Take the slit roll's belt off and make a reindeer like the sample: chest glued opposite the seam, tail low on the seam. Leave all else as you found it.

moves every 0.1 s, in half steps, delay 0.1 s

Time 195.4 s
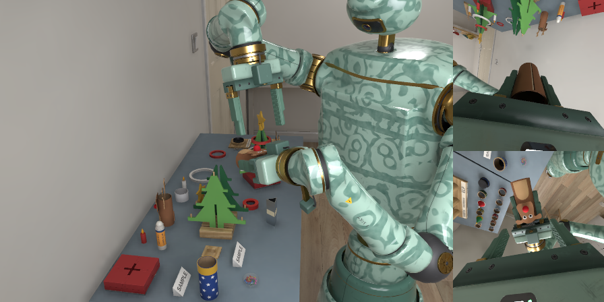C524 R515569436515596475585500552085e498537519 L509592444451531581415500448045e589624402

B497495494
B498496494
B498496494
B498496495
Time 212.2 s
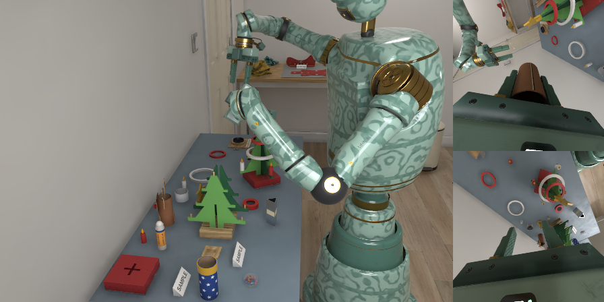C524 R507592613484597484577502436053e554552679 L503592545490531594449580468045e558619465

R521570582500528502500 L500498500508480438500
R523570580500526502496 L500498502508480438500e498488486
R525572581500526502500 L500500502507480436500
R527570579500526502496 L500500500507480436500
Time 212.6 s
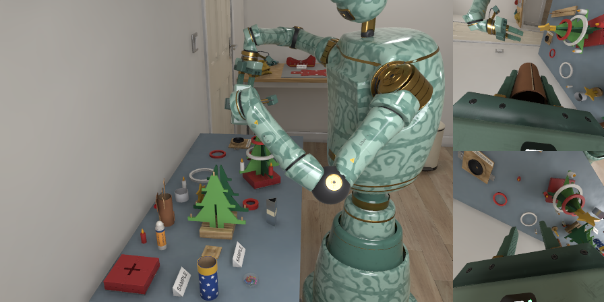C524 R512609632479597488560503420045e574565690 L503592545490531595501595469045e558616460

R529570577500528502500 L500498500507480436500
R534570574500526502496 L500498500508480438500e498486486
R540568573501524504500 L500498500506482439500
R548568572499524504496e599536500 L500500500506482439500
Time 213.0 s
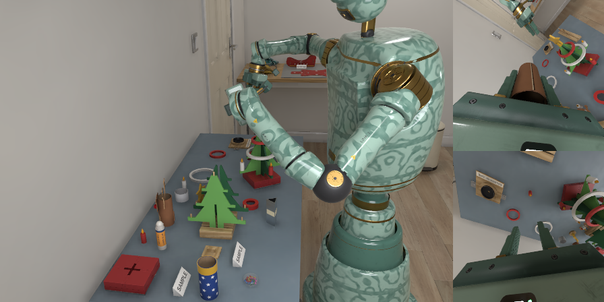C524 R519624648475597491544503410037e593572694 L503592545490531595547585477045e557612456

R552566568499522504500e596536495 L500500500508480438500
R551566566499522504496e595534489 L502500500508480438500
R554566567498524502500 L500498500507480436500
R556566567498524502496 L500498502505480437500
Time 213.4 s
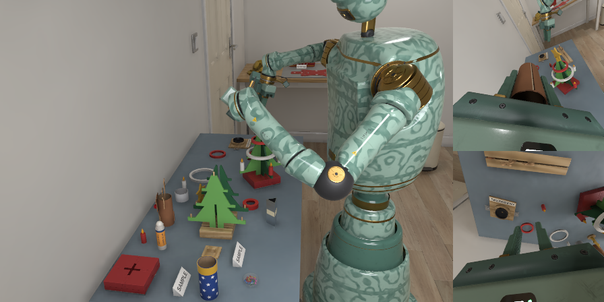C524 R529638663471596494528503404029e613579692 L503592545490531595582556490045e557609453

R555564565499522504500 L500500500506480439500e498486488
R557564563499522504500 L500500500508480438500
R559566563498522502500e574530466 L500498500508482440500
R565566560498520502500e568528462 L500498500504486453500
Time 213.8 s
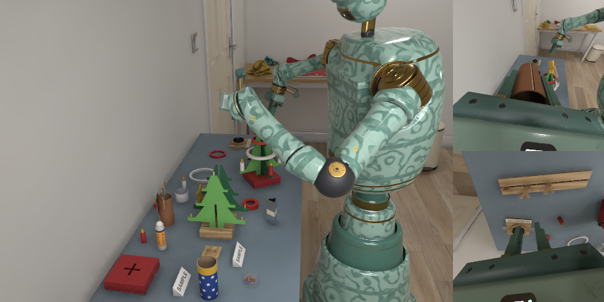C524 R541652676468595498512502401025e629584685 L503592546490531595599515505045e557605450

R566562555497518505500e558506468 L500500500502490469500
R554548543499514504500e536480485 L500500500502494484500
R536530529500510502500e514470498
R518516516500506500500
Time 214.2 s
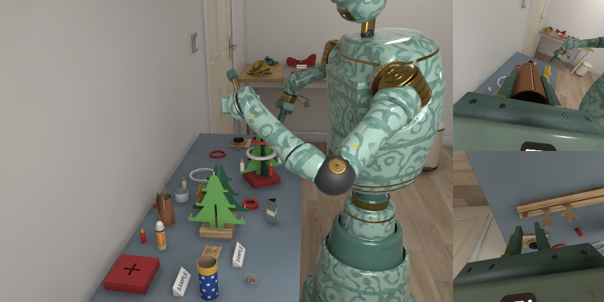C524 R552663685466594500502500400025e637582681 L502592546490531595599500510045e556604449

hold
hold
L502498500
hold
hold
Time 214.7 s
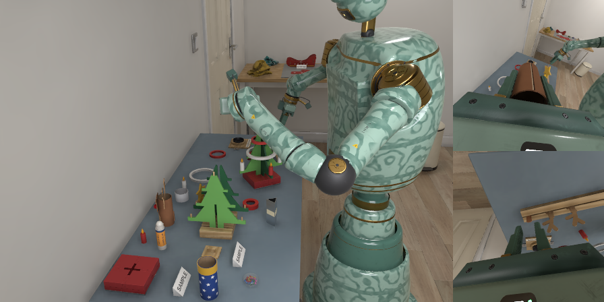C524 R553663686466594500501500400025e637581681 L502592546490531595599500510045e557604449

hold
R492528497
R483556496e469530510
R482558498e469536508
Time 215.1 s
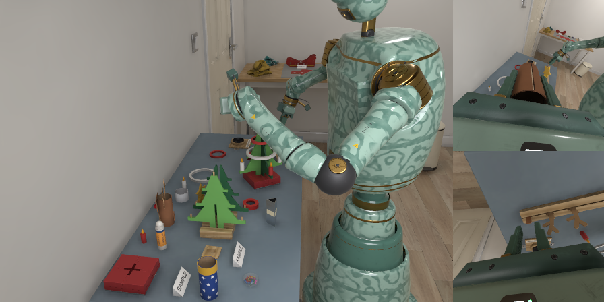C524 R551669685466594500501500400025e634584683 L503592545490531595599500510045e557604449

R486542500
R494522499
hold
hold
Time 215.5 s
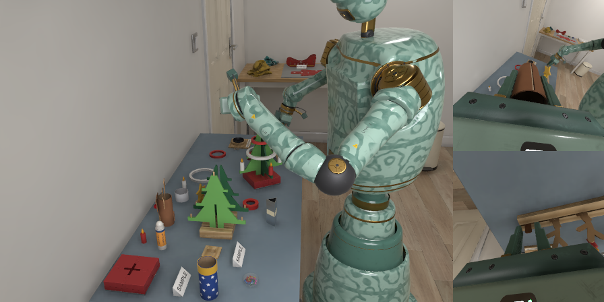C524 R549675685466594500501500400025e631588683 L502592546490531595599500510045e556604449

R500500500500500500497
hold
R500500500500498500497
R502498500
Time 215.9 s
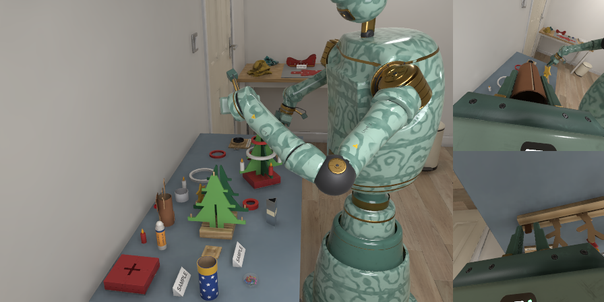C524 R548675685466594500501500400019e631588683 L502592546490531595599500510045e556604449

R502498500500500500497
hold
R500500500500500500497
hold
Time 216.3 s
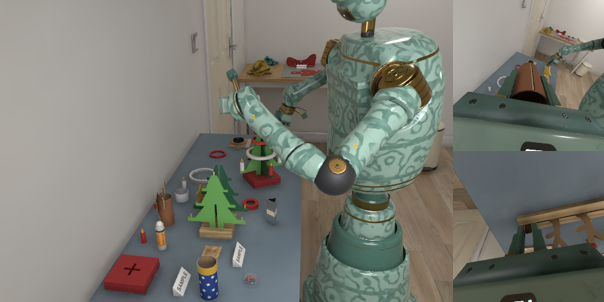C524 R549675685466594500501500400014e631588684 L502592546490531595599500510045e556604449

R500500500500500500497
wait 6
R500502500
hold
hold
R500482500
R496460501500500498500
R474444500502502482500e451464529
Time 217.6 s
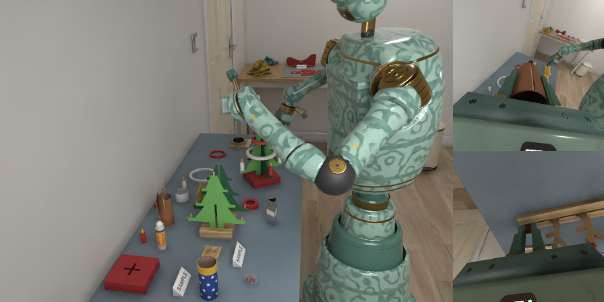C524 R549673686466594500501500400014e631585684 L502592546490531595599500510045e556604449

R447442495501502462500e388452552
R425446486501500451500
R424460474501500447500
R443496453501500447500
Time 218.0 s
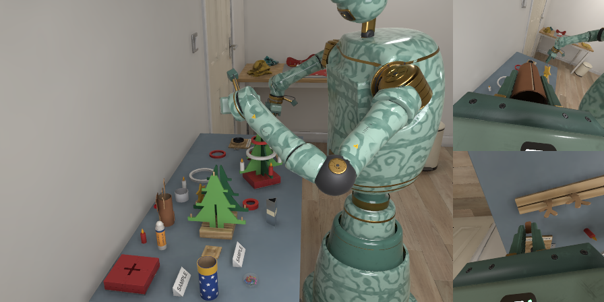C524 R540663684487599500501500400014e612578692 L502592546490531595599500510045e556604449

R467534438501500449500
R495562434503500449500
R510570442502500453500e363522458
R503560463500498472500e412534464
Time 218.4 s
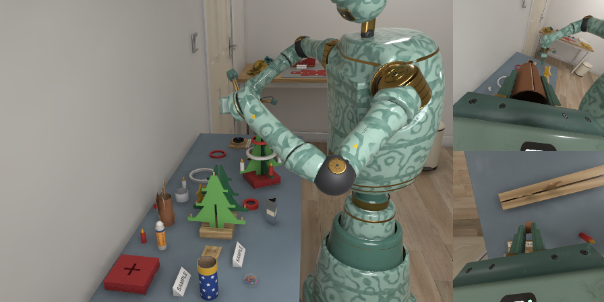C524 R533670671529596501501501400014e568575688 L502592546490531595599500510045e556604449

R490548483498498488500
R477532495
R476524499500500502500
R484514500
